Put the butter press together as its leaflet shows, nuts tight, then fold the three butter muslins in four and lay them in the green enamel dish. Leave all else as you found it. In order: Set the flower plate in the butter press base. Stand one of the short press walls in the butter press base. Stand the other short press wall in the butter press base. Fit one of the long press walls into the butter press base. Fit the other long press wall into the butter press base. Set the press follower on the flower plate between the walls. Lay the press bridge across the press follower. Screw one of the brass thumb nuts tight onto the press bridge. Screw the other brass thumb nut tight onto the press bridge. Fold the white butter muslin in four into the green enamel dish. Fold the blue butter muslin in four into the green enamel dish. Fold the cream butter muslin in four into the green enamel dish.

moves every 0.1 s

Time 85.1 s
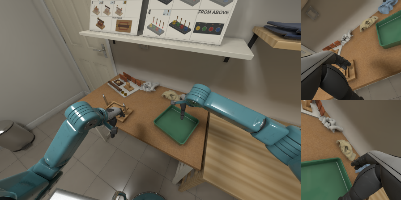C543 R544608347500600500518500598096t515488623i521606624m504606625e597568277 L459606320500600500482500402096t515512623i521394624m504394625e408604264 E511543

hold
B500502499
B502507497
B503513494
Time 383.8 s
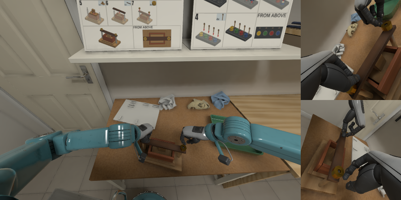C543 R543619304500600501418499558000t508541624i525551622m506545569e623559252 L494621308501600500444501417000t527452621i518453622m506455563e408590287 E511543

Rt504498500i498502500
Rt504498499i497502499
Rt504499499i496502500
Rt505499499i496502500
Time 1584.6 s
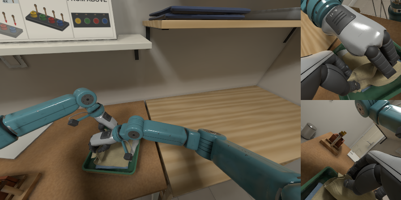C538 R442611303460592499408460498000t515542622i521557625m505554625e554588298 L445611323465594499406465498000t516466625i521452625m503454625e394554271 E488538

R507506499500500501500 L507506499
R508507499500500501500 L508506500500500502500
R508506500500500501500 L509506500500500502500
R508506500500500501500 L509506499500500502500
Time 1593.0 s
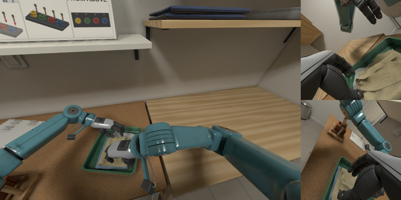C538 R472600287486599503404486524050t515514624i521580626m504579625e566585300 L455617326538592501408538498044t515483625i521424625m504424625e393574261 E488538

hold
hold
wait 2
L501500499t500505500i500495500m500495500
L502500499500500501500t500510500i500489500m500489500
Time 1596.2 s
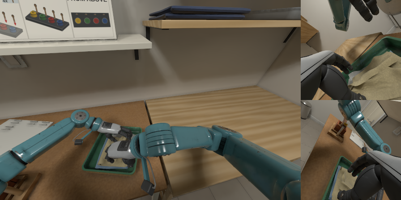C538 R472600287487599503404486524050t515514624i521580626m504579625e566585300 L462621322534594501406534498068t515495625i521412626m504411625e394576261 E488538

L504499499
L504499499
L504499499
L504499499
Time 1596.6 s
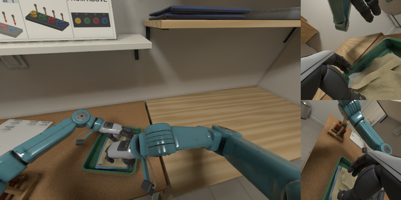C538 R472600287487599503404486524050t515514624i521580626m504579625e566585300 L464621321534594501406534498068t515495625i521412626m504411625e394577261 E488538

Le499497502
L501499500
hold
L500500500
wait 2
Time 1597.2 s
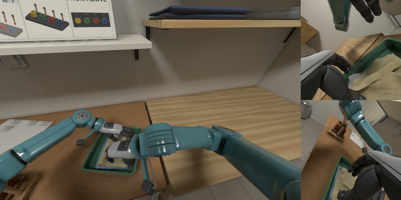C538 R472600287487599503404486524050t515514624i521580626m504579625e566585300 L465620321534594501406534498068t515495625i521412626m504411625e394576261 E488538

hold
L501499500
L502499499
L504498499
L506498498
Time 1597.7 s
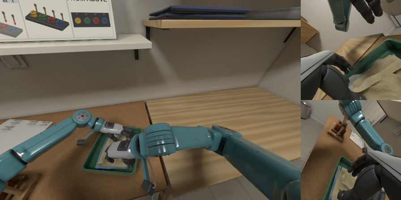C538 R472600287487599503404486524050t515514624i521580626m504579625e566585300 L466620321534594501406534498068t515495625i521412626m504411625e394576261 E488538

L507498497
L507497497
L506497497500500499500
L506497497
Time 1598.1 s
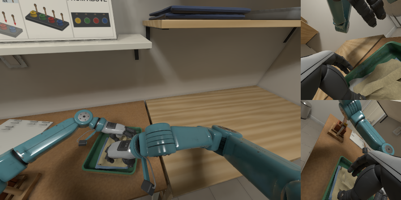C538 R472600287487599503404486524050t515514624i521580626m504579625e566585300 L469619319535594501406535498068t515495625i521412626m504411625e394576261 E488538

L506497497500500499500
L507497497
L507497497500500499500
L507498497
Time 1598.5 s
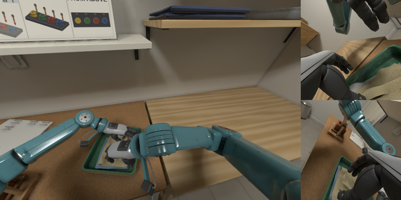C538 R472600287487599503404486524050t515514624i521580626m504579625e566585300 L472617318536593501407536498068t515495625i521412626m504411625e394576261 E488538

L507498497500500499500
L507498497
L506498497500500499500
L506499497
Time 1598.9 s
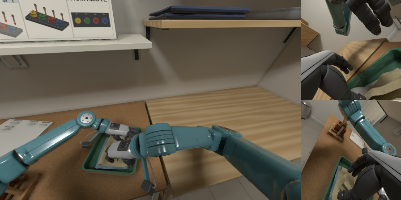C538 R472600287487599503404486524050t515514624i521580626m504579625e566585300 L475616317537593501407537498068t515495625i521412626m504411625e394576261 E488538

L505500498500500499500
L503500498
hold
L500500500
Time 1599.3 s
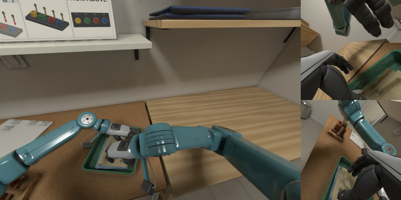C538 R472600287487599503404486524050t515514624i521580626m504579625e566585300 L476616316537593501407537498068t515495625i521412626m504411625e395577261 E488538

hold
hold
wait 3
L501500500
L503500501
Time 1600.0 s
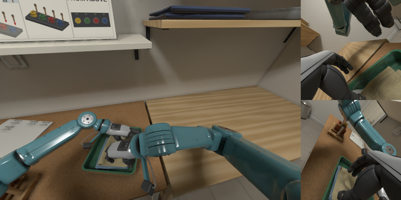C538 R472600287487599503404486524050t515514624i521580626m504579625e566585300 L476617316537593501407537498068t515495625i521412626m504411625e395577261 E488538

L504500501500500499500
L505501501
L506501501500500499500
L506501501
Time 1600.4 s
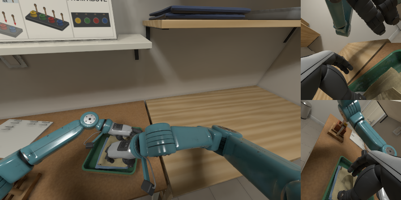C538 R472600287487599503404486524050t515514624i521580626m504579625e566585300 L478617317539592501408539498068t515495625i521412626m504411625e396578262 E488538

L505501502500500499500
L505502502
L506502501500500499500
L506502501
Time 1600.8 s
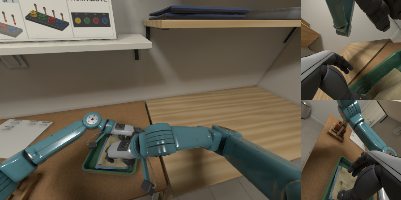C538 R472600287487599503404486524050t515514624i521580626m504579625e566585300 L481618318540592501408540498068t515495625i521412626m504411625e398579263 E488538

L505502501500500499500
L505502501
L504501501
L503501500
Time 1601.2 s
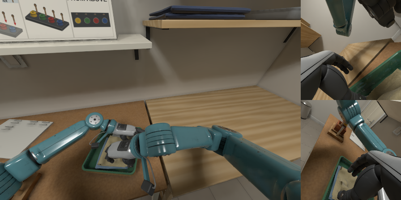C538 R472600287487599503404486524050t515514624i521580626m504579625e566585300 L483618318540591501409540498068t515495625i521412626m504411625e399580263 E488538

hold
hold
hold
R502500501 L501499501
R505499501500499499500 L501497501
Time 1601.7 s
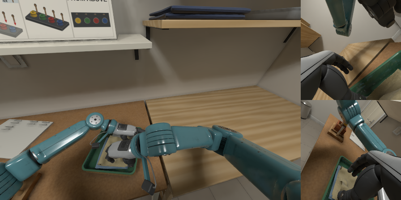C538 R473600287487599503404486524050t515514624i521580626m504579625e567585300 L483618318540591501409540498068t515495625i521412626m504411625e400580263 E488538

R509499502 L501495500e499494503
R512499503500498500500 L501494500500500501500e498493504
R515499504500497500500 L502493501500500502500
R517500505499497499500 L502492501
